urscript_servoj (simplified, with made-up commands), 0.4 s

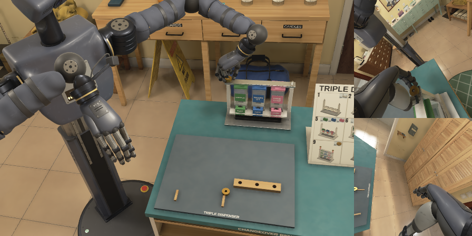R joints 111 30 -79 112 -102 98 -100, 484 -58 445, 0 0 -100, 100 0 0, 96, tips 15 -12 123, 21 106 124, 4 106 125, -13 107 122, -28 104 102. L joints 78 93 -87 90 116 -107 -134, 296 527 211, 1 0 -100, 68 73 1, 19, tips 15 -30 124, 24 -63 125, 6 -65 125, -10 -42 56, -22 -42 51. Torso joints 835. Base. Camera 1115 -275 1123, -60 39 -70, 63 77 -12
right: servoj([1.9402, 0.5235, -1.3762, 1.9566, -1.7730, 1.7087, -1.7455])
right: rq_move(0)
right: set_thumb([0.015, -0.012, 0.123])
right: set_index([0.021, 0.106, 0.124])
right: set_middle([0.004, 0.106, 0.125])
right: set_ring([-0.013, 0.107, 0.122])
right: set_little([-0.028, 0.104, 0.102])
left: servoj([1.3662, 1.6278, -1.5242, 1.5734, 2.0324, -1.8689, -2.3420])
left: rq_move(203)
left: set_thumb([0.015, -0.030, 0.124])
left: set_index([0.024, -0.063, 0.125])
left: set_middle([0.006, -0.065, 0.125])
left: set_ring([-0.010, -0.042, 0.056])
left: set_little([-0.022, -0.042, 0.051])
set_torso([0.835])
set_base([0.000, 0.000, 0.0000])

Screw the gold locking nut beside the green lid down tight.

right: servoj([1.9391, 0.5236, -1.3768, 1.9537, -1.7733, 1.7072, -1.7482])
left: servoj([1.3599, 1.5877, -1.5043, 1.5961, 1.9512, -1.9436, -2.4842])
left: rq_move(191)
left: set_thumb([0.015, -0.027, 0.124])
left: set_index([0.024, -0.067, 0.125])
left: set_middle([0.006, -0.068, 0.126])
left: set_ring([-0.010, -0.041, 0.056])
set_base([0.000, 0.000, -0.0004])
